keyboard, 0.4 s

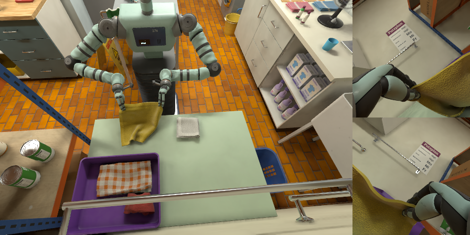R -289 760 498, 27 59 -76, 4 -80 -60, 0, tips 13 32 105, 18 42 105, 6 41 105. L -82 756 524, -14 60 -79, -4 79 61, 0, tips 13 -33 106, 19 -42 106, 2 -41 105. Base. Camera 1716, 1 86 50, 100 -1 0

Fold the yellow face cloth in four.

R> a4 r48 s3 i10 j1 L> a4 r49 s4 i10 j1
